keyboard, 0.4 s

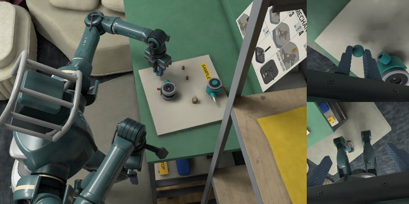R -84 1047 444, 0 100 0, -11 0 -99, 110. L -19 1262 965, 0 100 0, 76 0 -65, 22. Base. Camera 1337, -3 84 54, 100 3 0

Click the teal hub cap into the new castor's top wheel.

L> d27 r34 s60 x11
